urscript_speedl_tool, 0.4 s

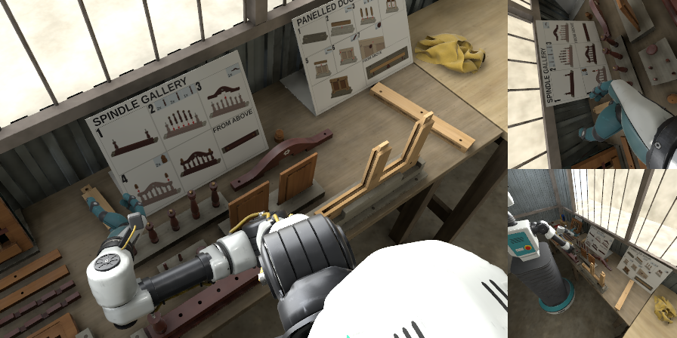R -304 814 490, -66 9 75, 58 68 44, 68, tips 15 5 124, 24 88 125, 7 88 126, -10 40 66, -21 39 59. Base. Camera 1051, 0 82 58, 100 0 0

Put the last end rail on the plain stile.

speedl(in_tool([-0.075, 0.015, 0.157, -0.47, 0.16, 0.98]), a=5)
rq_move(74)
set_thumb([0.000, 0.000, 0.000])
set_index([0.000, 0.000, 0.000])
set_middle([0.000, 0.000, 0.000])
set_ring([0.000, 0.000, 0.000])
set_little([0.000, 0.000, 0.000])
set_base([0.000, 0.000, 0.000])
